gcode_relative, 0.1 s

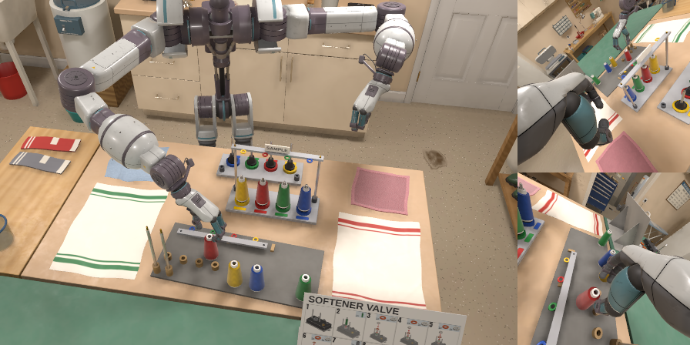R 783 -104 152, 0 1 -100, 65 76 1, 52, tips 21 22 153, 34 94 154, 9 94 155. L 524 454 335, 0 0 -100, -77 64 0, 15, tips 24 -33 134, 26 -82 136, 8 -55 93. Base. Camera 1786 -71 1372, -71 9 -69, 12 99 1

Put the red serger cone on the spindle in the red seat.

T1 G91 G1 X-0.2 Y-0.2 Z-1.2 A0.0 B0.0 C0.0 S52.5
